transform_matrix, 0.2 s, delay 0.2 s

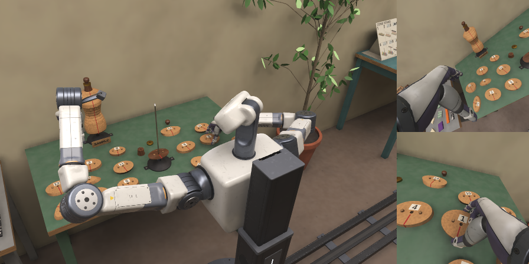R 569 -203 804, 11 41 -91, 98 -20 2, 49, tips 15 2 125, 15 90 126, 6 44 70, -10 40 62, -21 40 56. L 428 462 1175, 0 0 -100, -100 0 0, 96, tips 15 12 123, 21 -106 124, 4 -106 125, -13 -107 122, -28 -104 102. Base. Camera -626 592 1889, 69 -42 -59, -51 -86 1
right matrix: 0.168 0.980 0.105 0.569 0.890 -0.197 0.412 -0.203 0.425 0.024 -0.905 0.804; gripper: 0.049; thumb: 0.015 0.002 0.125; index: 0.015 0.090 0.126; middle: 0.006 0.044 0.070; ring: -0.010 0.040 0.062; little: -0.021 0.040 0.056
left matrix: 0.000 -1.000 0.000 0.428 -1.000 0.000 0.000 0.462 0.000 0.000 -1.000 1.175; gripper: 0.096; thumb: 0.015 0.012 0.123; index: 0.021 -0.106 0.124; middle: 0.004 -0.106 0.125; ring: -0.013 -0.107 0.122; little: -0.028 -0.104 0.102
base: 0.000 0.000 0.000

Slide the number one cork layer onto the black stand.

right matrix: 0.155 0.983 0.100 0.567 0.892 -0.183 0.414 -0.178 0.425 0.025 -0.905 0.868; gripper: 0.034; thumb: 0.016 0.015 0.125; index: 0.015 0.078 0.127; middle: 0.006 0.044 0.066; ring: -0.010 0.040 0.059; little: -0.021 0.040 0.053
left matrix: 0.000 -1.000 0.001 0.427 -1.000 0.000 0.000 0.462 0.000 -0.001 -1.000 1.175
